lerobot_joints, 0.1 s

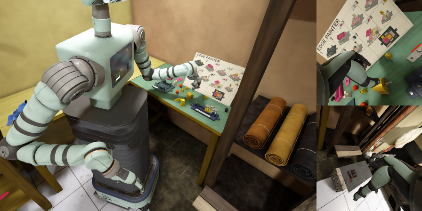R joints -36 31 2 141 39 -69 35, 242 -321 66, 0 0 -100, 100 0 0, 81, tips 13 -10 103, 18 89 104, 3 90 105. L joints 6 22 2 118 35 -129 109, 394 397 88, 0 0 -100, -43 -91 1, 28, tips 12 -11 104, 13 -68 105, 5 -36 62. Torso joints 255. Base. Camera 439 -581 725, -23 73 -64, 95 30 0
{"right_j1.pos": -35.7, "right_j2.pos": 31.3, "right_j3.pos": 2.5, "right_j4.pos": 140.7, "right_j5.pos": 38.9, "right_j6.pos": -69.1, "right_j7.pos": 34.5, "right_grip.pos": 100, "right_thumb_x.pos": 12.6, "right_thumb_y.pos": -10.3, "right_thumb_z.pos": 103.3, "right_index_x.pos": 17.8, "right_index_y.pos": 89.0, "right_index_z.pos": 104.3, "right_middle_x.pos": 3.4, "right_middle_y.pos": 89.6, "right_middle_z.pos": 105.3, "left_j1.pos": 6.1, "left_j2.pos": 22.3, "left_j3.pos": 2.4, "left_j4.pos": 117.9, "left_j5.pos": 34.7, "left_j6.pos": -128.9, "left_j7.pos": 109.5, "left_grip.pos": 35, "left_thumb_x.pos": 12.1, "left_thumb_y.pos": -11.0, "left_thumb_z.pos": 104.1, "left_index_x.pos": 12.5, "left_index_y.pos": -67.6, "left_index_z.pos": 105.4, "left_middle_x.pos": 5.1, "left_middle_y.pos": -36.3, "left_middle_z.pos": 62.1, "t1.pos": 255.5, "forward.pos": 0.0, "left.pos": 0.0, "turn_left.pos": 0.0}

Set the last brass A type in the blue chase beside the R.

{"right_j1.pos": -35.7, "right_j2.pos": 31.3, "right_j3.pos": 2.5, "right_j4.pos": 140.8, "right_j5.pos": 38.9, "right_j6.pos": -69.2, "right_j7.pos": 34.5, "right_grip.pos": 100, "right_thumb_x.pos": 12.6, "right_thumb_y.pos": -10.3, "right_thumb_z.pos": 103.3, "right_index_x.pos": 17.8, "right_index_y.pos": 89.0, "right_index_z.pos": 104.3, "right_middle_x.pos": 3.4, "right_middle_y.pos": 89.6, "right_middle_z.pos": 105.3, "left_j1.pos": -1.5, "left_j2.pos": 27.3, "left_j3.pos": 6.9, "left_j4.pos": 121.4, "left_j5.pos": 37.6, "left_j6.pos": -123.4, "left_j7.pos": 106.4, "left_grip.pos": 35, "left_thumb_x.pos": 12.2, "left_thumb_y.pos": -11.0, "left_thumb_z.pos": 104.1, "left_index_x.pos": 12.6, "left_index_y.pos": -68.2, "left_index_z.pos": 105.3, "left_middle_x.pos": 5.0, "left_middle_y.pos": -36.3, "left_middle_z.pos": 62.2, "t1.pos": 255.3, "forward.pos": 0.0, "left.pos": 0.0, "turn_left.pos": 0.0}
